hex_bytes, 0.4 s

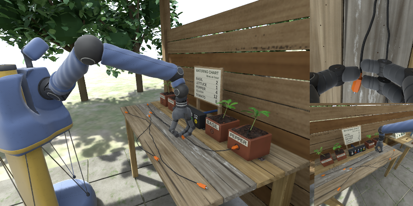R 122 470 867, -1 100 0, 93 1 36, 1, tips 0 -14 158, 15 8 159, -15 11 160. Base. Camera 524, -2 29 96, 100 7 0

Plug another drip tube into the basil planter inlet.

7DF8A27117F27FF476FFF800800800800800800800800800800800800
